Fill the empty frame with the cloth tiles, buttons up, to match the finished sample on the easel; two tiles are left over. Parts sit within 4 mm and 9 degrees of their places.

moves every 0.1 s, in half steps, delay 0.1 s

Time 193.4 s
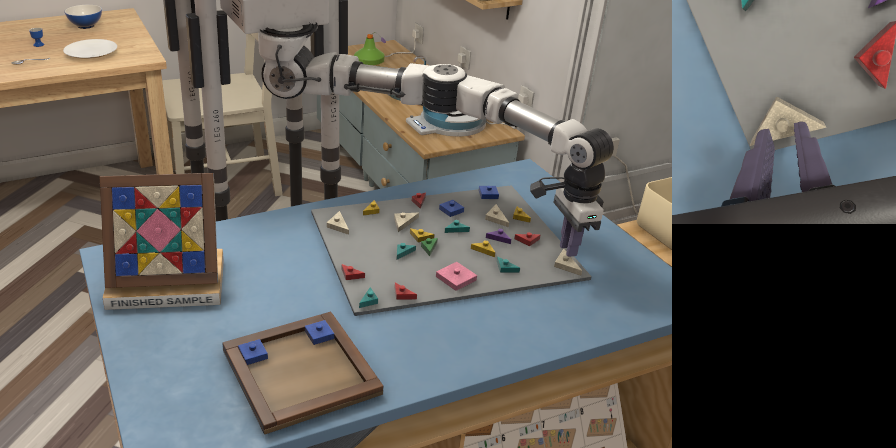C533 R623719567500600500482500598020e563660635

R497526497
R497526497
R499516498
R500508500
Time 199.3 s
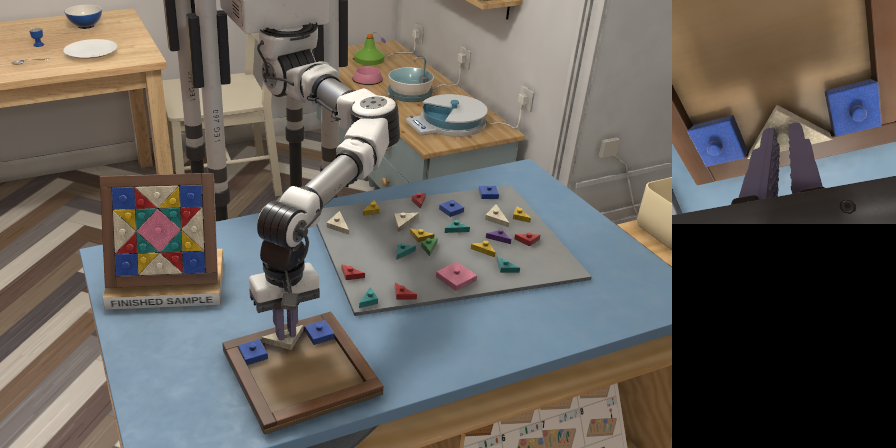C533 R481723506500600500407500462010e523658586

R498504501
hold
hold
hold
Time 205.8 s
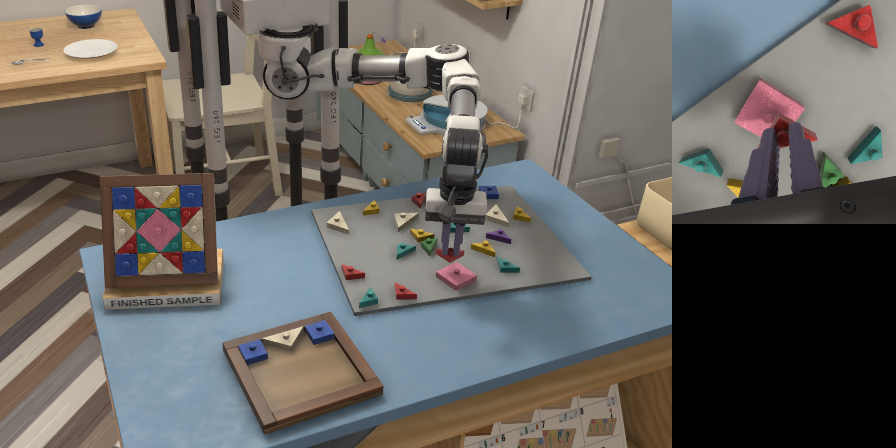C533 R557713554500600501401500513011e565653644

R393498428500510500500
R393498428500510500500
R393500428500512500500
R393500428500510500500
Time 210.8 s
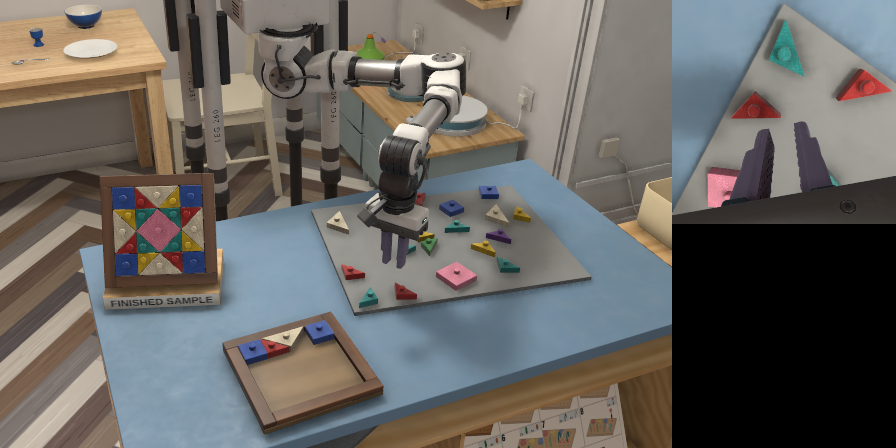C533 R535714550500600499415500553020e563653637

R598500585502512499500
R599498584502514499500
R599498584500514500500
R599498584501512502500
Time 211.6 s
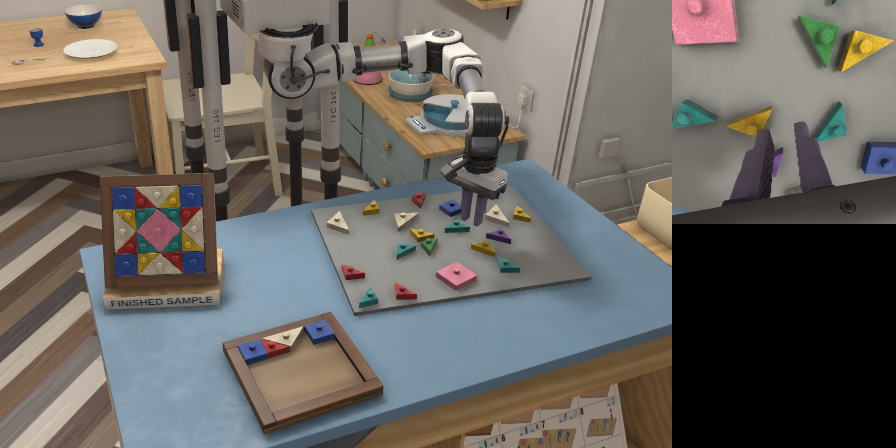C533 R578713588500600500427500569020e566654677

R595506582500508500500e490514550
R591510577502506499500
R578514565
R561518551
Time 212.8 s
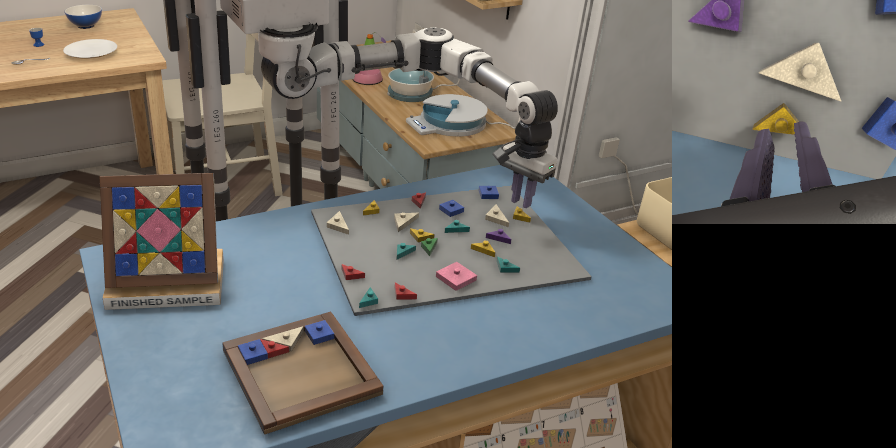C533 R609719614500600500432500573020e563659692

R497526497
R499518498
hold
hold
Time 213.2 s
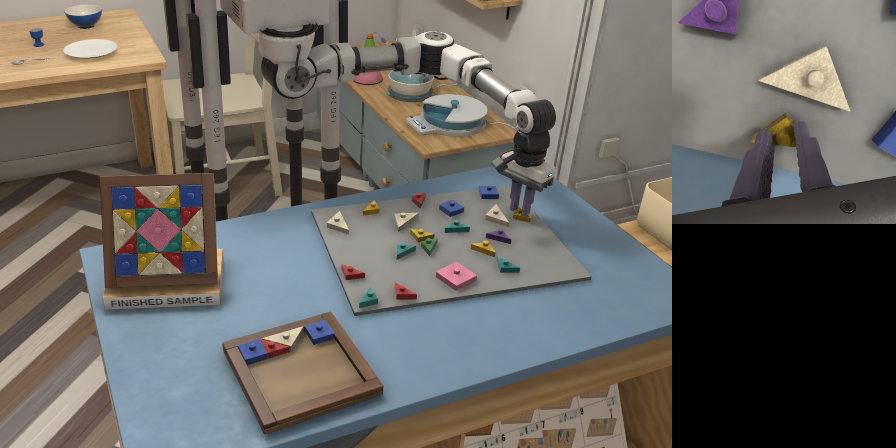C533 R608724613500600500432500573020e564661691

R500500500500502500480
hold
hold
hold
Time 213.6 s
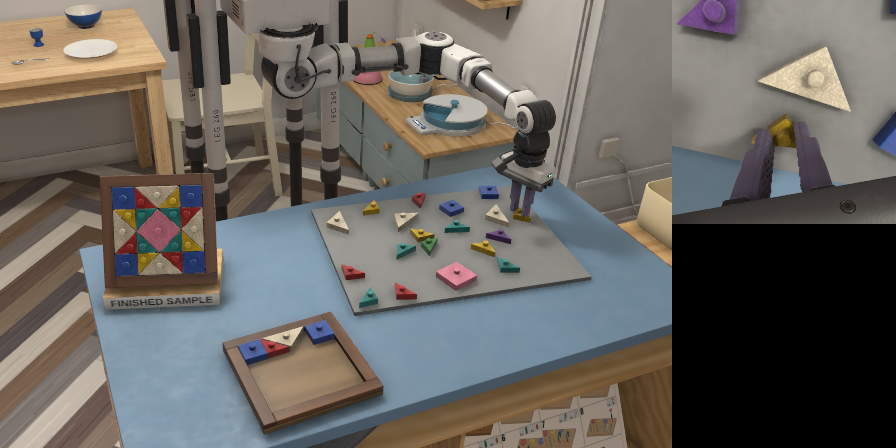C533 R608724613500600500432500574020e564661691

hold
hold
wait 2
R499478498
R495458494
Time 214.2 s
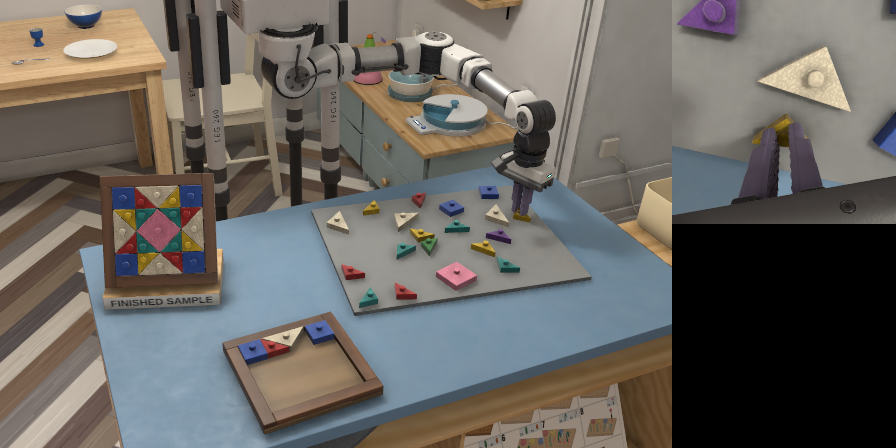C533 R608724613500600500432500574011e564661691

R478454480500498500500
R458462462500494500500
R434472440500484500500
R416484425500472500500
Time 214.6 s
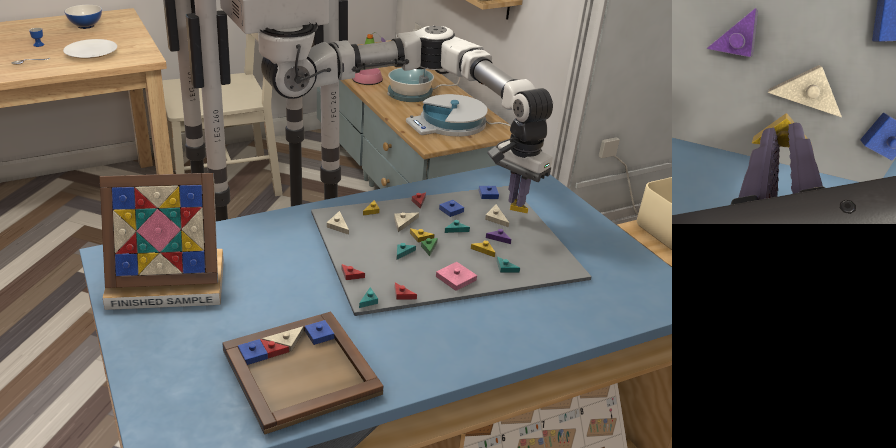C533 R603715608500600500431500572011e564656690

R408492418500458500500
R408494418498446501500
R412496420498440501500
R413498422500438500500e508502435
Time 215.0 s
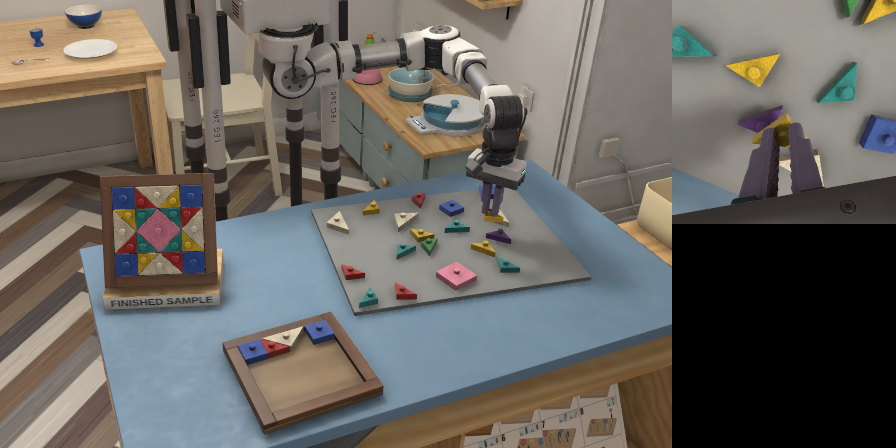C533 R584713591500600500413500549011e566654680

R414500423500438500500e506500432
R416502425500438500500
R416500425500438500500
R416498425499438498500
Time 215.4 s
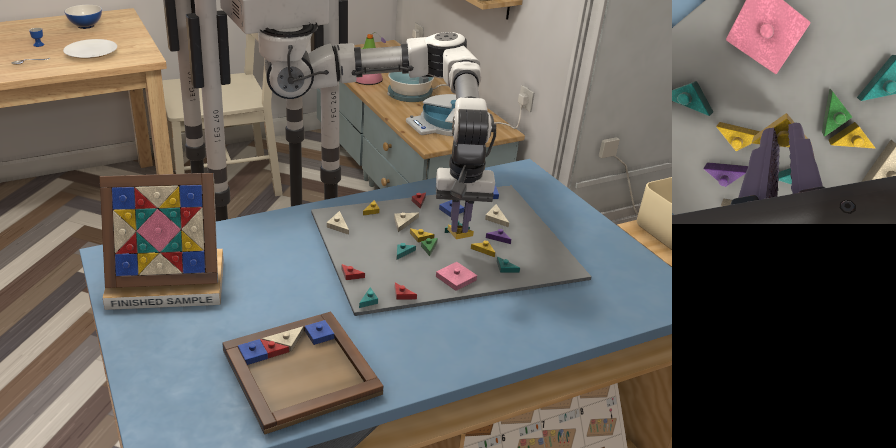C533 R565713574500600501400500504011e567653665

R417498423499438498500
R416500425498438501500
R416500425498436501500
R417500423499436498500
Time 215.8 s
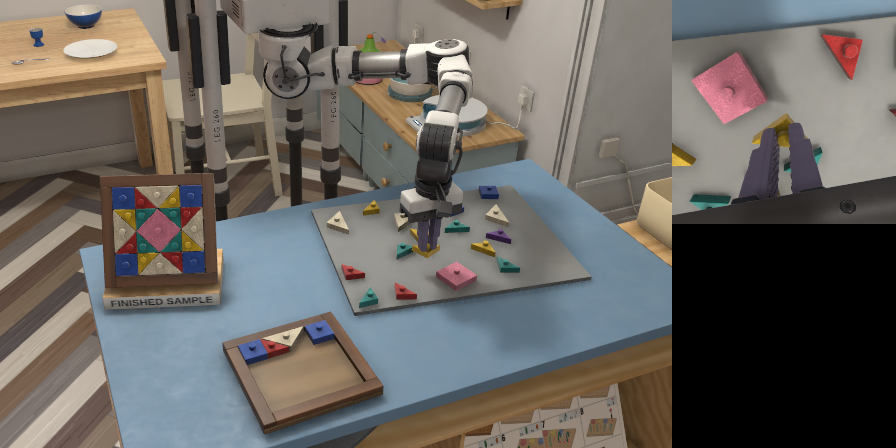C533 R547713558500600500409500459011e565651646

R417500423499438498500
R416500425500438500500
R416498425500438500500
R414498423499438498500
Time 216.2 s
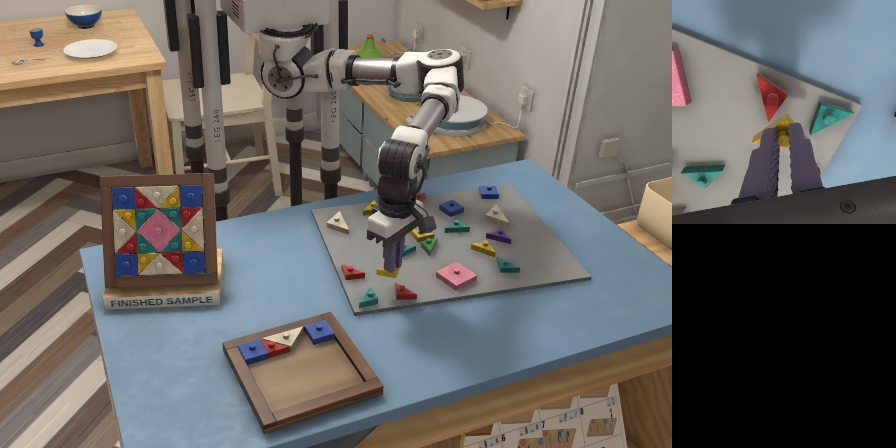C533 R528713541500600501438500421011e558649626

R413500422499438498500e444504414
R412502420497442500500e435508411
R411502418497452500500e428508414
R413502422499462498500
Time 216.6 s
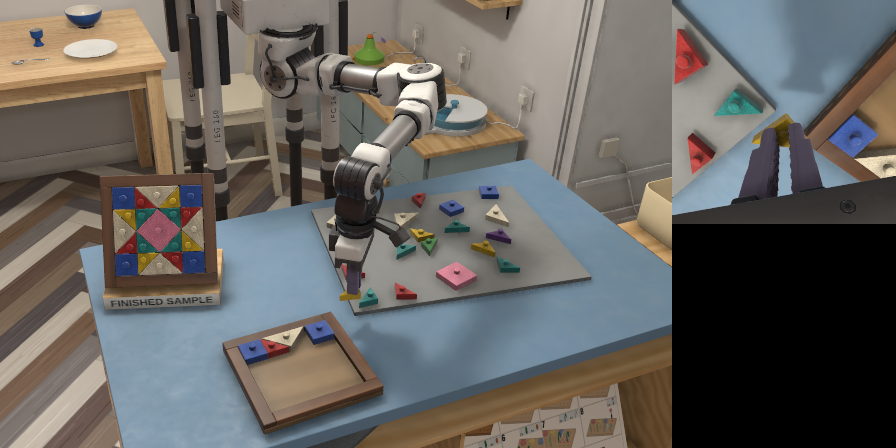C533 R509713524500600501479501402011e546649606

R425506432500476500500
R440508444497488500500
R461512463497494500500
R478514480
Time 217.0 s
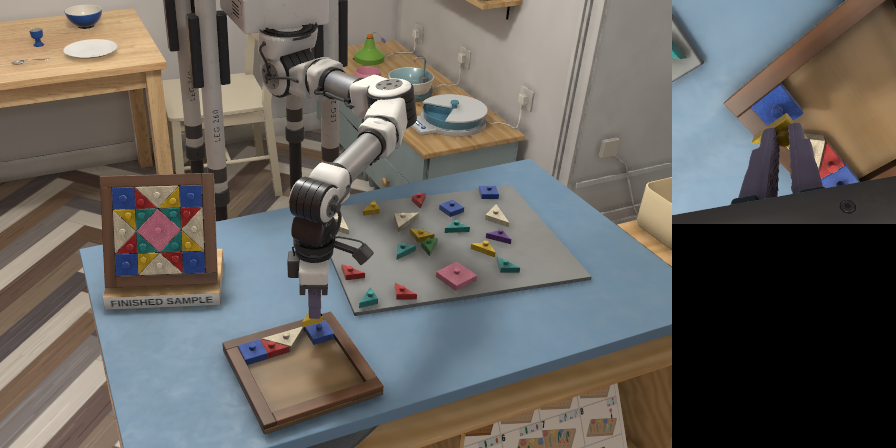C533 R492714509500600501499501400011e529651591

R492514491
R497512497
R500510500
hold
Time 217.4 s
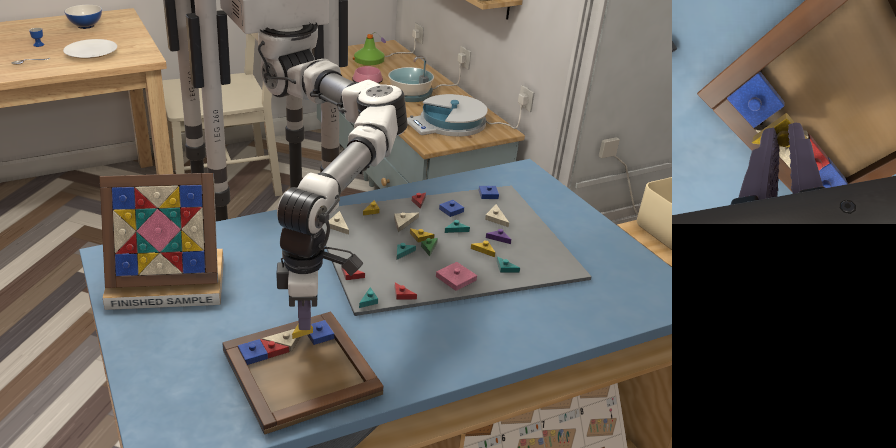C533 R489717506500600500500500400011e526653589

hold
hold
R500512497500502500500
R500522494
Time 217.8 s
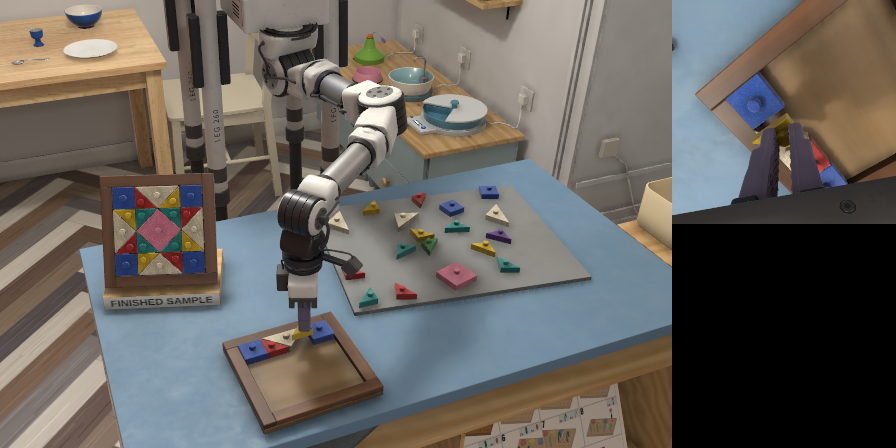C533 R489718506500600500500500400011e526653589

R500524494500502500500
R502520499
R500516506
R499512508
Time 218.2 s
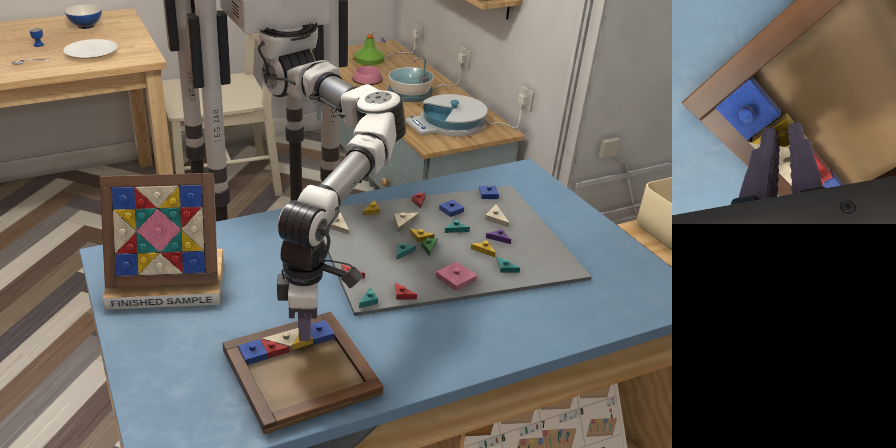C533 R490722506500600500499500400011e526656588

R500508506
R500506503500500500510
R500504500500500500509
hold
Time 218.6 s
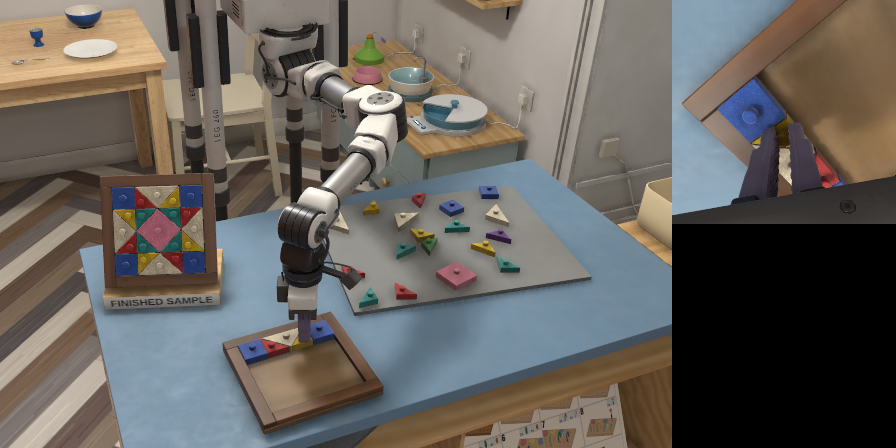C533 R489724507500600500499500400011e527657589

hold
R500500500
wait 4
R500496500
R503480503
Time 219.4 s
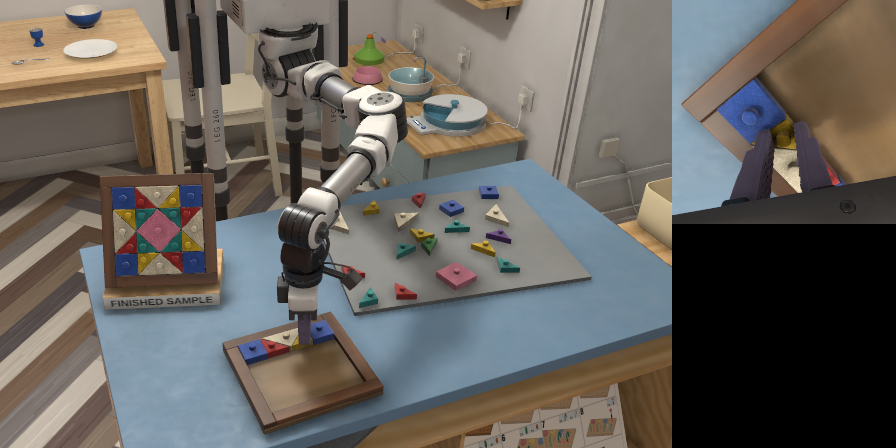C533 R489724507500600500499500400020e527657589

R508464509
R526462528
R544468549
R568476571
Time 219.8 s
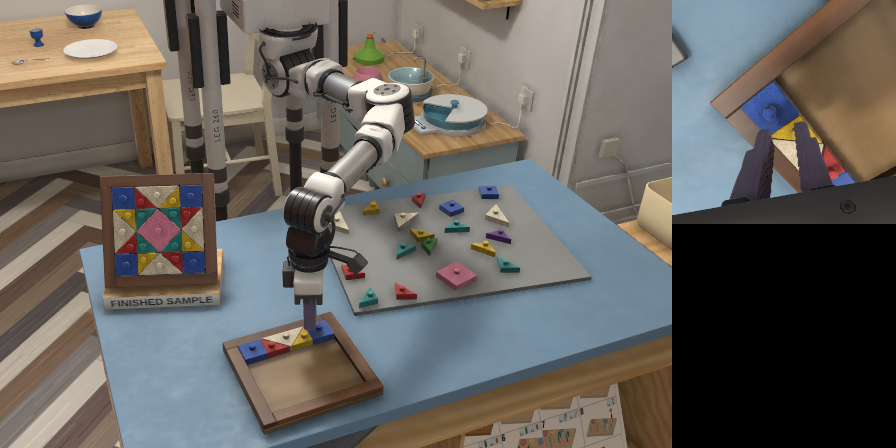C533 R493717511500600500499500400020e530653592

R582484588501502502500
R587492597501504502500
R587494597503504500500
R590496597503506500500
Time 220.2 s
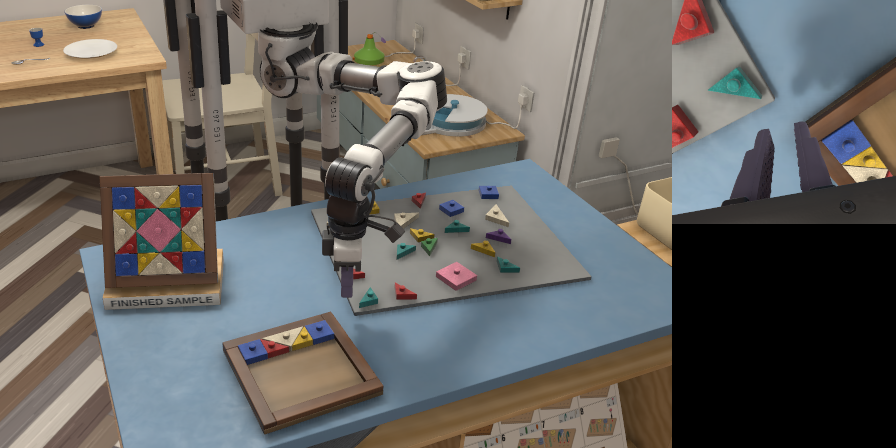C533 R511714530500600499497499400020e548649609

R590498597501506502500e560498609
R590498597500506500500e551500611
R590498597502506499500e541498611
R588498598503506500500
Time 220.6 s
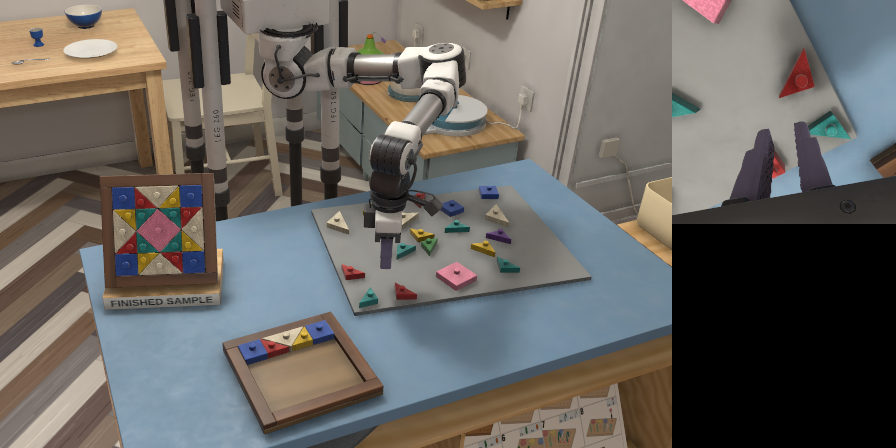C533 R530713551500600499493499400020e561647633

R587498597501504502500
R588496596501504502500
R588496596500506500500
R588498596502506499500
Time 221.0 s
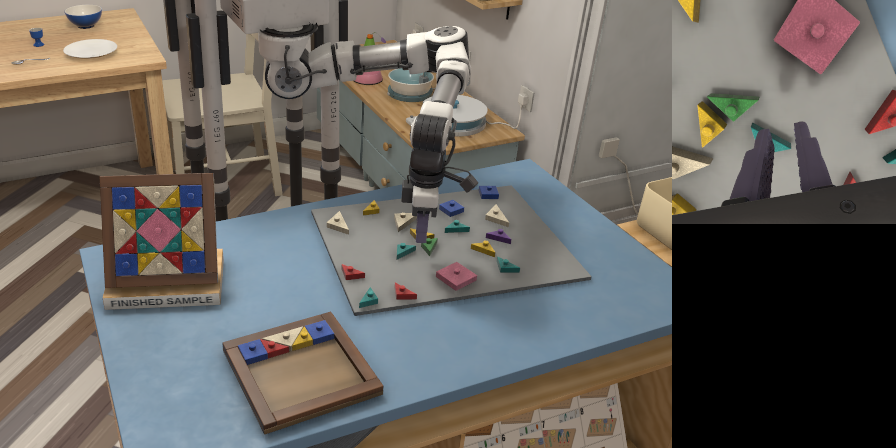C533 R550713572500600500489499401020e566647658

R587500597503506500500
R587498597501506502500
R588498596500506500500e483508595
R588498596e480508585
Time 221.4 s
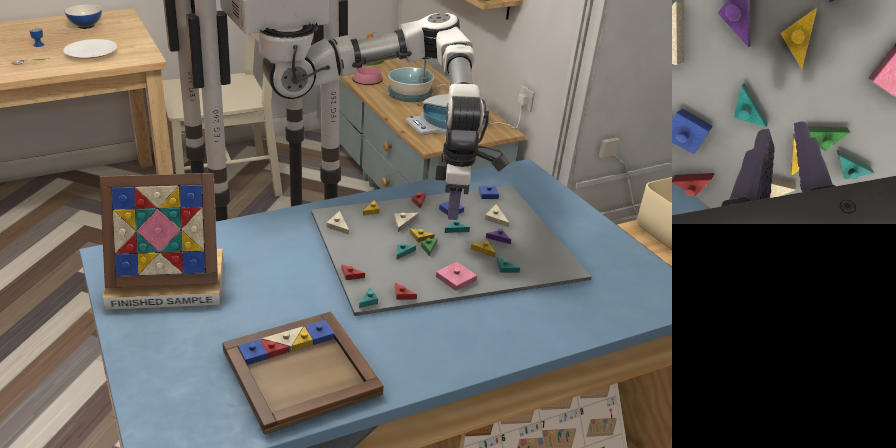C533 R569712593500600500484500401020e565647681

R588498596502504499500e478508576
R588498596500506500500
R588498596500506500500
R588500596500506500500
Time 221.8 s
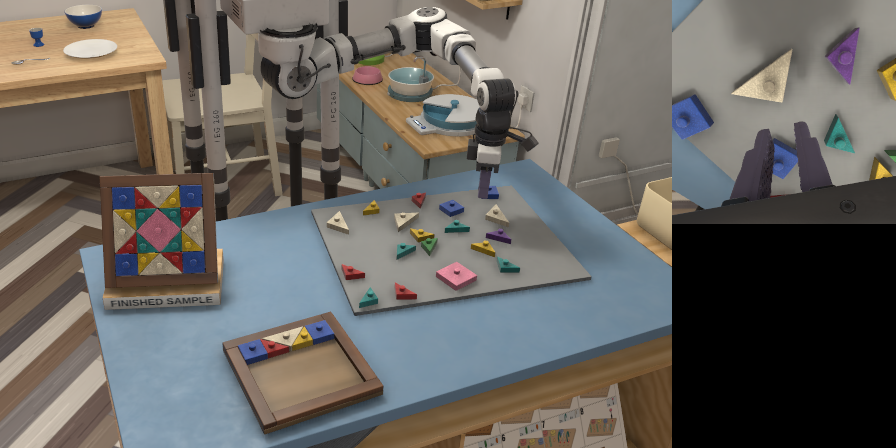C533 R588712614500600499480499402020e560649699

R587502594
R584506594502502499500
R580510589502502499500
R569514576
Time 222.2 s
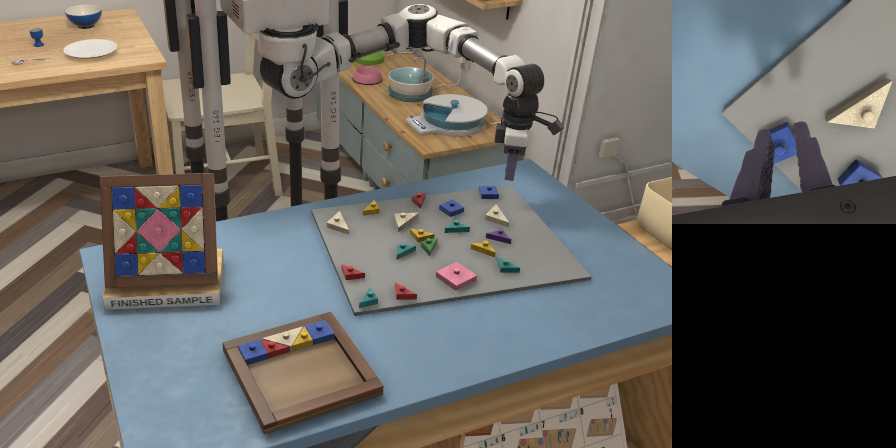C533 R607713635500600500477500403020e555650708

R555518559
R535522536
R518520519
R506512508
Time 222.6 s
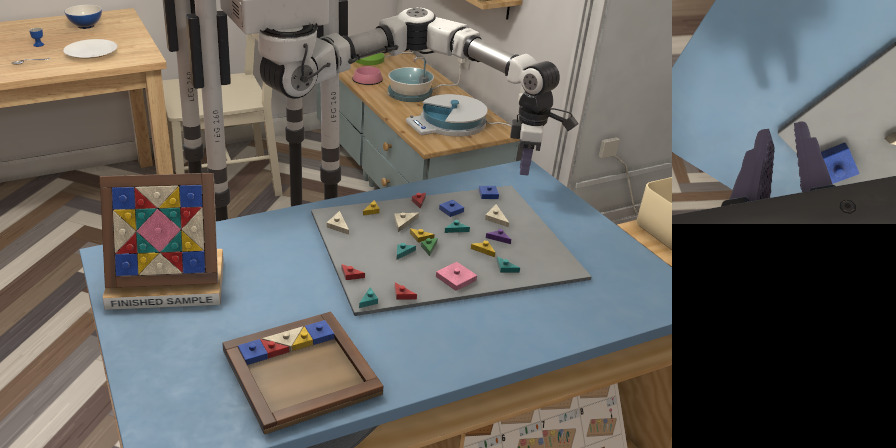C533 R617717646500600500477500403020e554653711

hold
hold
hold
B501498500
B501493500
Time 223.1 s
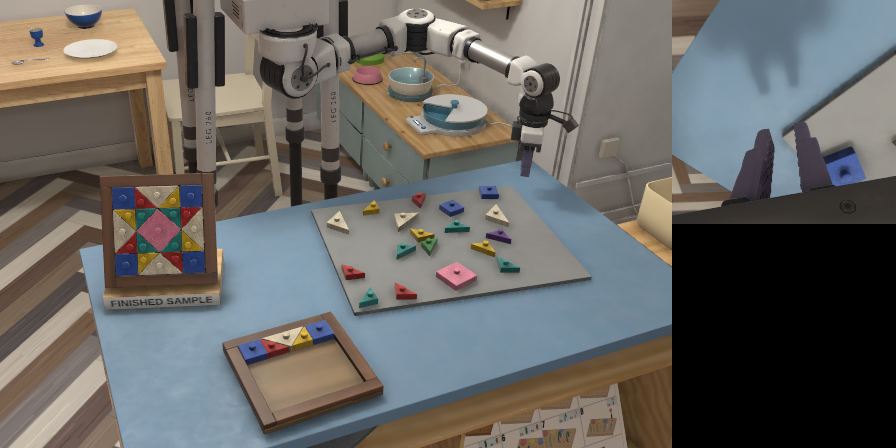C533 R618718647500600500477500403020e554654711

B502487500
B502481500
B503475500
B503470500
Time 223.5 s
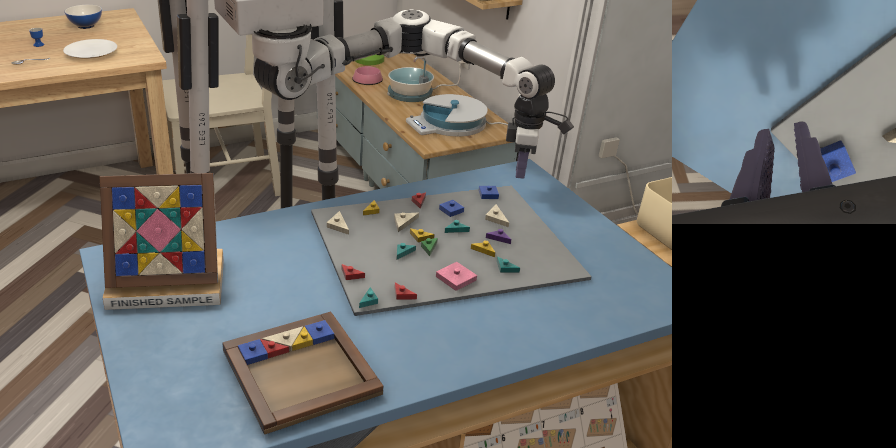C533 R613718644500600500477500403020e550654708

B504466500
B504462500
B504460500
B504460500
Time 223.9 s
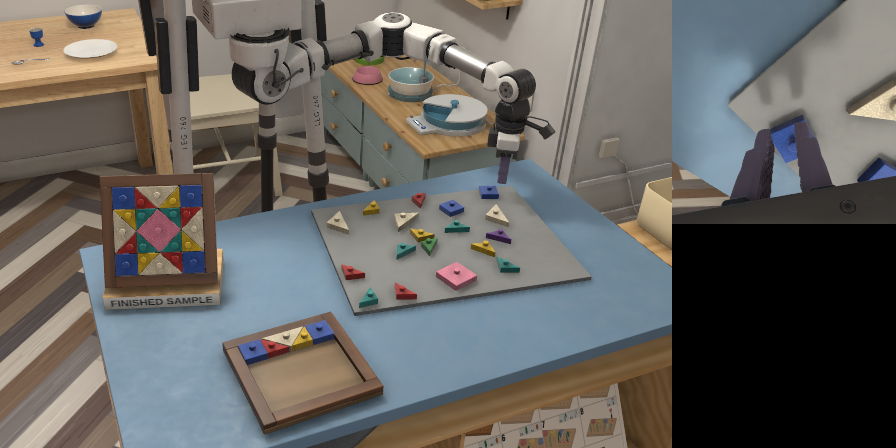C533 R601718637500600500477500403020e537654701

R500500500500502500500 B505460500
B505462500
B504464500
B503467500
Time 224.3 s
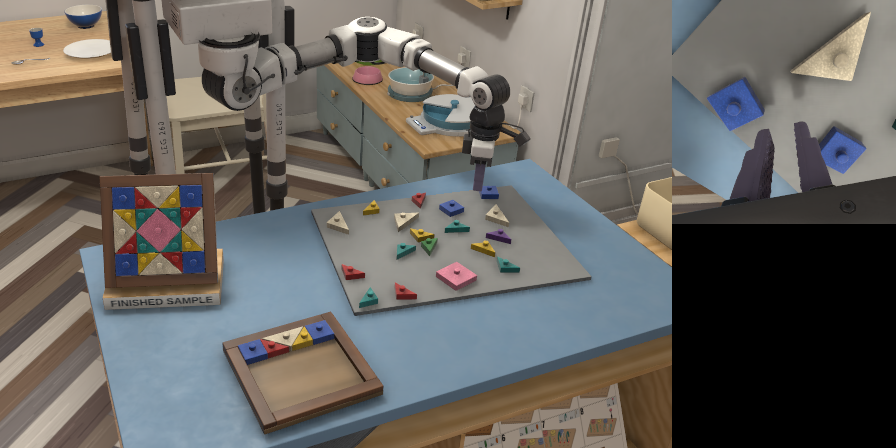C533 R585718628500600500476500403020e522654693

B503472500
B503477500
B502483500
B501489500
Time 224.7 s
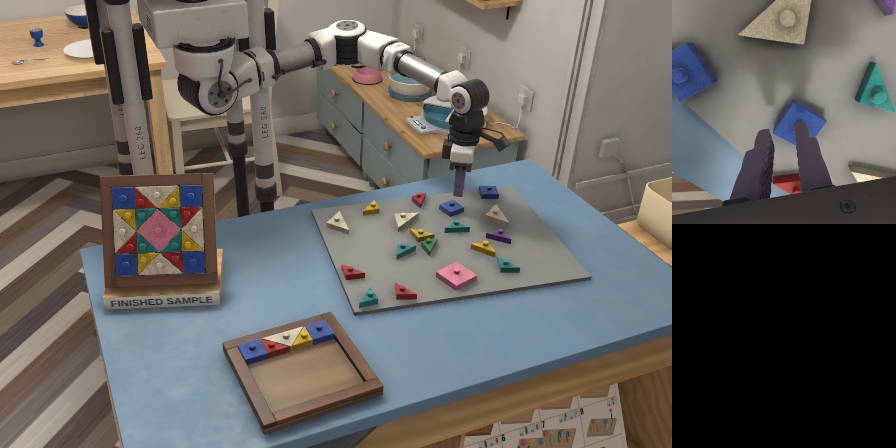C533 R574718622500600500476500403020e510654687

hold
hold
hold
R500514497
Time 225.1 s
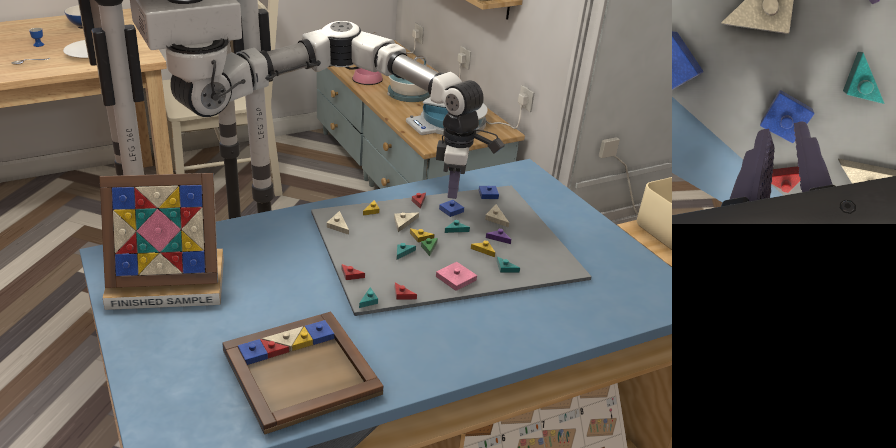C533 R571718621500600500476500403020e508654685

R500526494
R500528494
R502524499
R500518500
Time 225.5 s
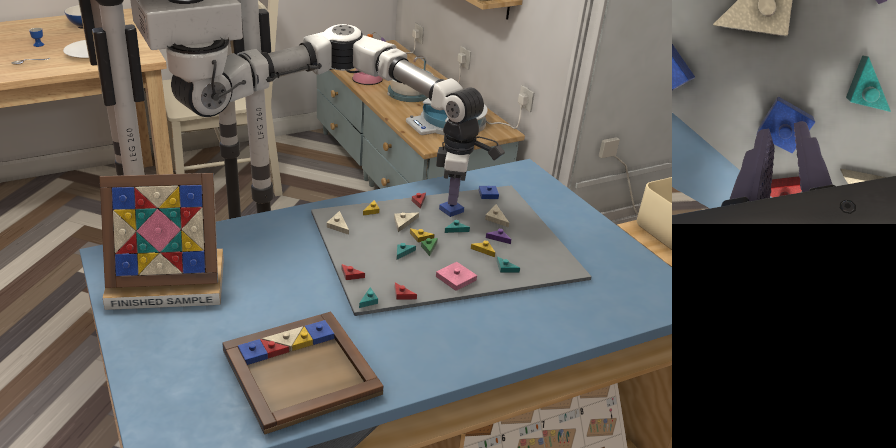C533 R572722620500600500476500403020e509656685

R500510500
R500504500
R500502500
R500500500500500500480
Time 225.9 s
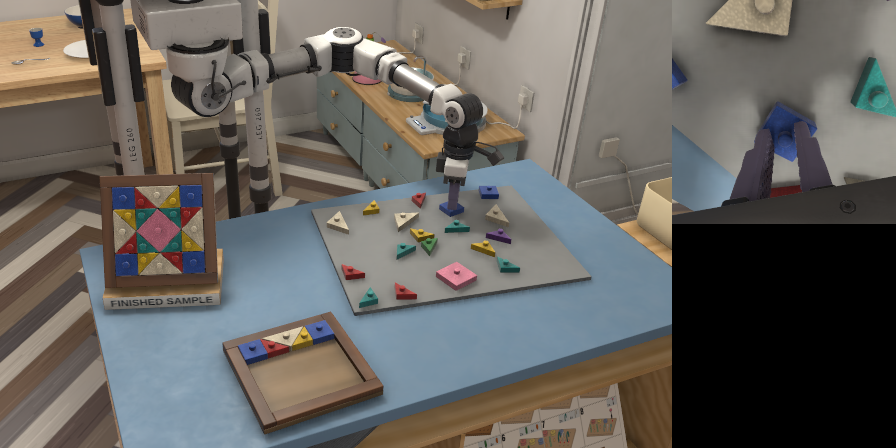C533 R572725620500600500476500403020e509657685

hold
hold
hold
hold
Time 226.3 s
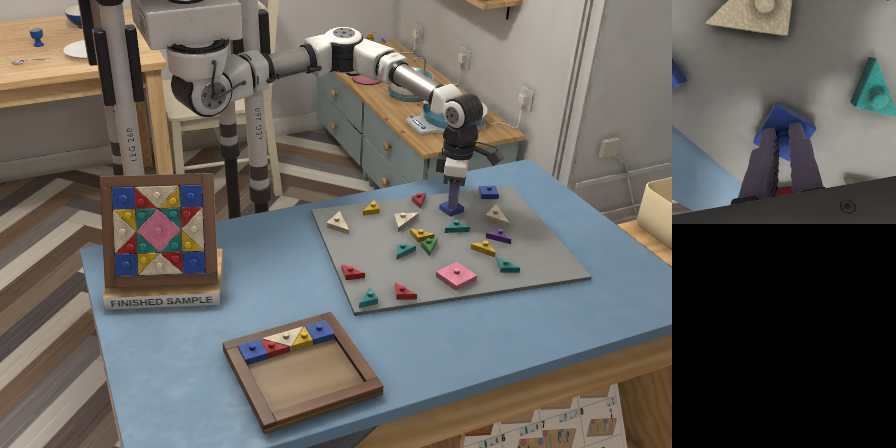C533 R572725620500600500476500403011e509657685

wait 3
R499480498
R495460491
R482454473
R470462449
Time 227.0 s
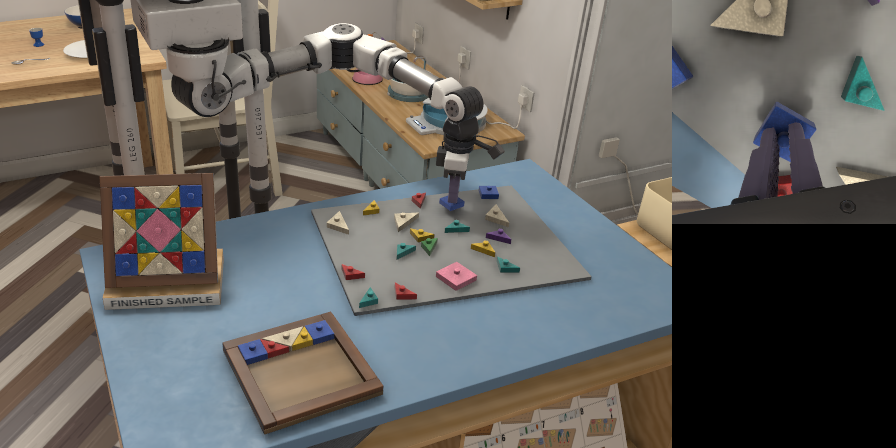C533 R571719619500600500477500403011e509655685

R456472422
R440482401
R434490391500502500500
R433494389500504500500
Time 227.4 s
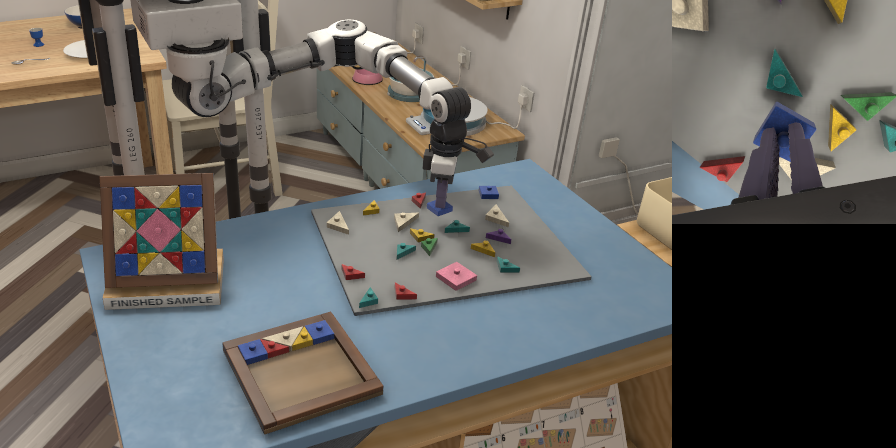C533 R560714600500600500476500403011e511651679

R433498389
R432498388498504501500
R433500386498504501500
R434500388500504500500
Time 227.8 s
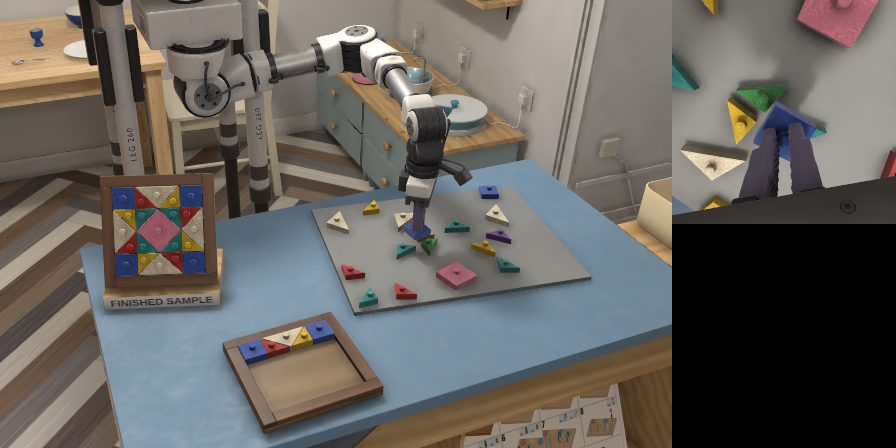C533 R545713576500600500473500404011e517649664

R433500389500504500500
R433498389500504500500e511508404
R434498388
R433500386500504500500
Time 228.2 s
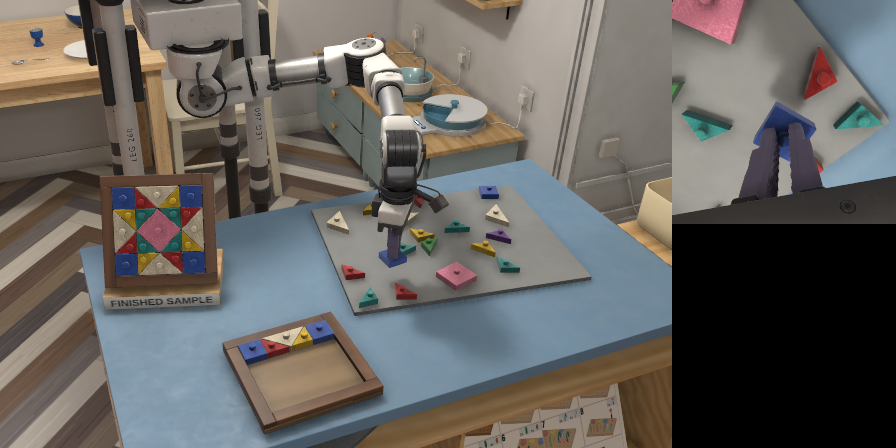C533 R530713552500600501471501404011e520649644

R433500389497504500500
R433500389497504500500
R434498388499504498500
R434500388500504500500
